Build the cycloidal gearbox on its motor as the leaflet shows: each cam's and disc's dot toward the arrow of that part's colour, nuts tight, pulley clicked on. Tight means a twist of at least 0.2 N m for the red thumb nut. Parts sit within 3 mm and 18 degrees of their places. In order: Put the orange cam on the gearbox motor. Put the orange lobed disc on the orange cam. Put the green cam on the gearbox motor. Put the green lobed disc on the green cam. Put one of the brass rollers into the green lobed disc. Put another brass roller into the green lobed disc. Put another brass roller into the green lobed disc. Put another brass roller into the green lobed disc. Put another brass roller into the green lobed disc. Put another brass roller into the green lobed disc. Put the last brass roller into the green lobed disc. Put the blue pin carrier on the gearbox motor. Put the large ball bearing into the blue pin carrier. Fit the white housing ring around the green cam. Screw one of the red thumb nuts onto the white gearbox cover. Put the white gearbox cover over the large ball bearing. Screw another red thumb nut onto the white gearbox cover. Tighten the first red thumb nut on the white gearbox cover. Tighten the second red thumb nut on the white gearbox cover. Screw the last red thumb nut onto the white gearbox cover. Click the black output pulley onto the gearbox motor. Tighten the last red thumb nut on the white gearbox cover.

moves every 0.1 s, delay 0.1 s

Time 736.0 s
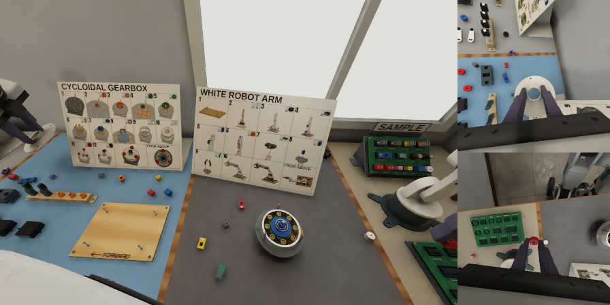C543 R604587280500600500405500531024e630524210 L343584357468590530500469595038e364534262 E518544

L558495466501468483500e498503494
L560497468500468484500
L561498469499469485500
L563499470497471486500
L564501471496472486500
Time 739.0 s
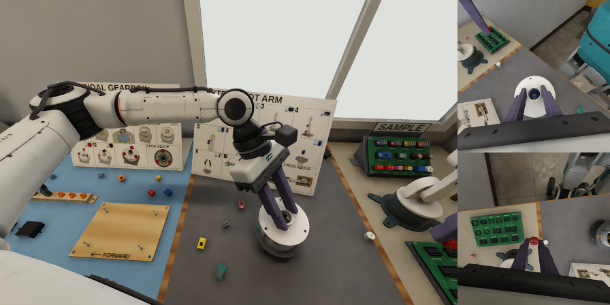C543 R604587280500600500405500531024e630524209 L531591292544581462435499424038e426540318 E518544

hold
hold
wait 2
L501505501
L501510501501500500500
L500511500e501500500
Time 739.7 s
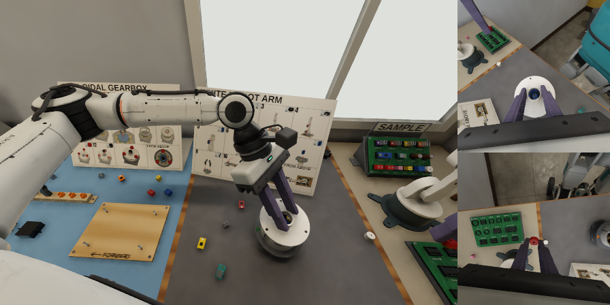C543 R604587280500600500405500531024e630524210 L531593292545581462436500423038e426541318 E518544

L500509500
L500508500
L500510500
L500510500
L500509500
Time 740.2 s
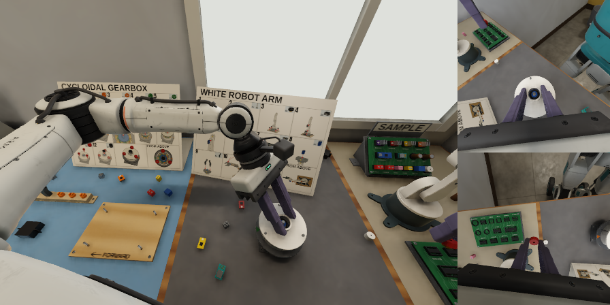C543 R604587280500600500405500531024e630524209 L531598292545581463436500424038e426542318 E518544

hold
hold
hold
L500502500500500500510
L500502500500500500507
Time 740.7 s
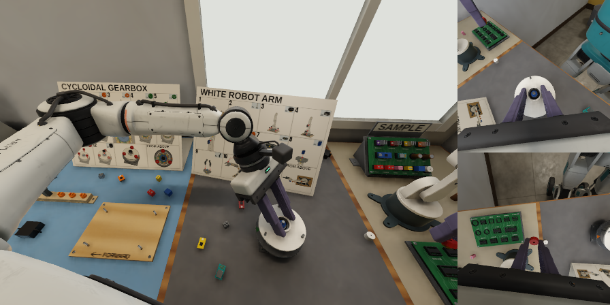C543 R604587280500600500405500531024e630524210 L532600292545581463436500423038e426543318 E518544

hold
hold
hold
L500500500
hold
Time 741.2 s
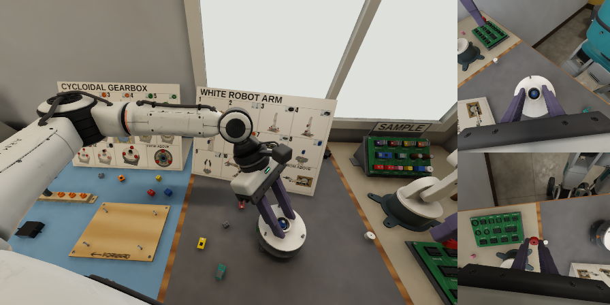C543 R604587280500600500405500531024e630524210 L531600292545581463436500423045e426544318 E518544

hold
R493500503501497501500 L500492500
R484500506502494502500 L499484500
R473500509504489503500 L495479501
R463500513506485504500 L487479501501500501496
R452499517508481505500 L471483502502500502500
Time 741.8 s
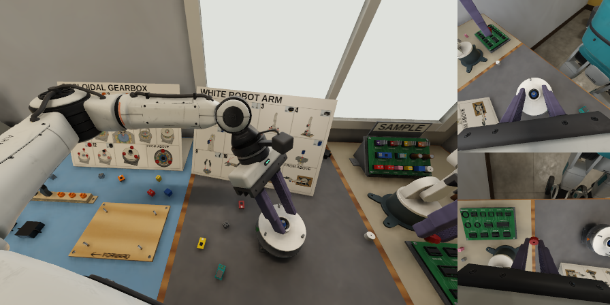C543 R595587283497600504402496518024e630523212 L530593292545581463436500423045e425541318 E518544

R443499520510478505500 L455488503502501503500
R439499522511477505500e494494526 L443494504503501504500
R439499522512476505500e492494528 L436498504504501505500
R439499522513476504500e491497530 L432502504504501505500
R439499522514477503500e488498533 L431503504503502505500
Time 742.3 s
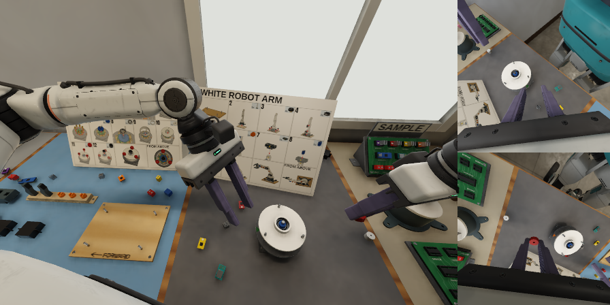C543 R563587294484597519404489474024e627521225 L501589294540586468435502424041e403536311 E518544

R440499522514477503500e485498534 L431504504503502505500
R442500521514478502500e485501533 L432504504504501505500
R452504518513482501500e485503529 L432503504504501505500
R463508514510487501500e487504523 L432503505503501506500
R478511509507492501500 L432504505503501506500
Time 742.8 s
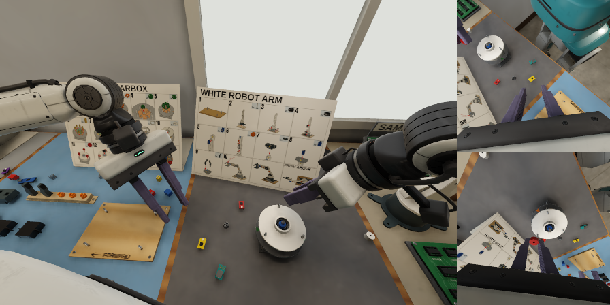C543 R533588305471590533422497438024e619521244 L464591296532591475434502425041e375535286 E518544

R491513504 L431504505504502506500
R497508501501499500500 L431503504504502506500
L431503504504501505500
L431504505504501505500e490501454
L430504506504501506500e494502461
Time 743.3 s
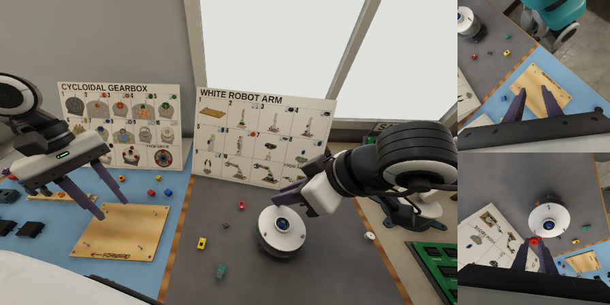C543 R529592307469588535425500433024e616523248 L426592299524595481433503426041e363535257 E518544

R501500501 L431504506504501506500e497502466
L431504505504501506500e499501471
L430503504503501506500e500500476
L430503505503501506500e500499481
L431503505504501506500e501499486
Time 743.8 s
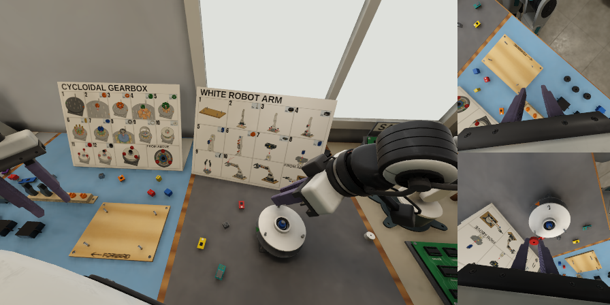C543 R529592307469588535425500434024e616523248 L389594302515598488431502427041e361535238 E518544

L430504505504501506500e500500490
L430504505504501506500e500500495
L430505505504501506500
L431507505504501506500
L433511505504501506500
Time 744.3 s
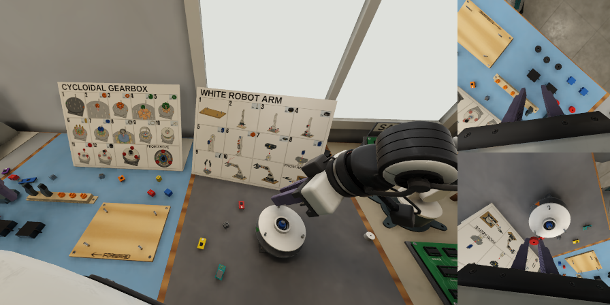C543 R529592307469588535425500434024e616523248 L351596304507600495430501428041e361535234 E518544

L443517504503501505500
L455521503503501505500
L472521503e499504506
L486518502e499504504
L494510501e500502501
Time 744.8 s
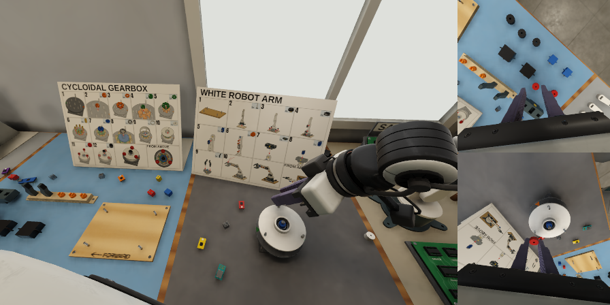C543 R529592307469588535425500434024e616523248 L328605306501600500429501429041e361535239 E518544

Le500500499
L500500500
hold
hold
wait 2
R500506500 L499508500
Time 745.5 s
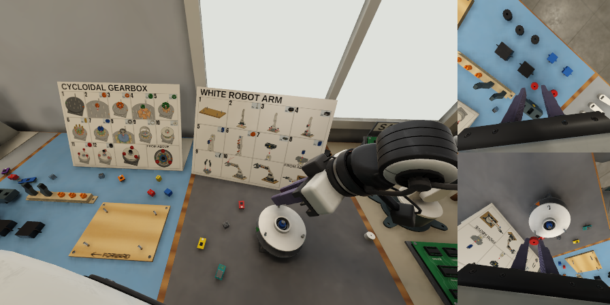C543 R529592307469588535425500434024e616523248 L327607306500600500429500429041e361536239 E518544

R500511499 L498516500
R499512500 L497523501
R500510500 L498526501
R500510500 L499522500
R500509500 L500514500
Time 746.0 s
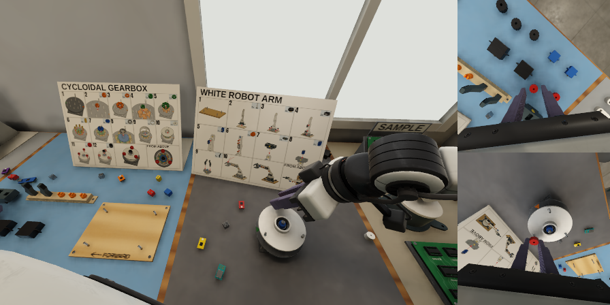C543 R529597307469588535425500434024e616525249 L326616306500600500429500429041e361536241 E518544

R500506500 L500507500
hold
R500502500500500500500
hold
R500502500500500500510
R500502500500500500507
hold
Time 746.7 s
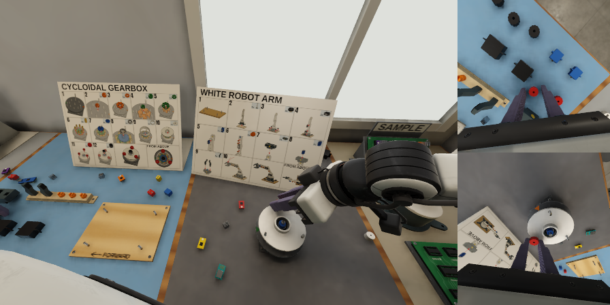C543 R529599307469588535425500434024e616527249 L326620306500600500429500429041e361537242 E518544

hold
hold
hold
hold
R500501500498500498500
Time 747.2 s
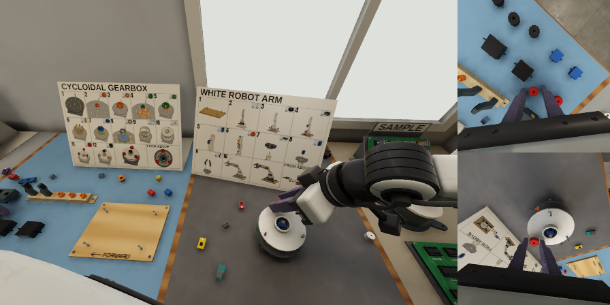C543 R529599307469588535425500434031e616527249 L326620306500600500429500429041e361537241 E518544

R500501500496500496500
R501501500493500493500
R502502499490500491500
R502502498487500488500
R502502497485500487500
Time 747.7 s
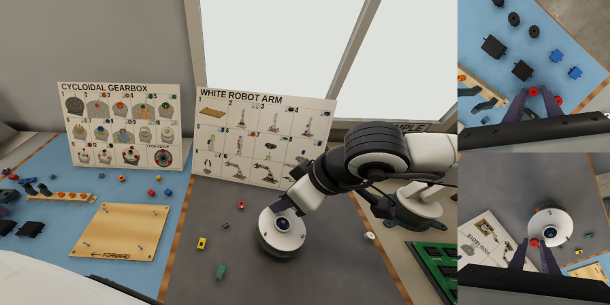C543 R530600306480595523425500434031e611524255 L326620306500600500429500429041e361537241 E518544

R501501498486500488500
R501501498488500489500
R501501498492500492500
R501500499495500495500
hold
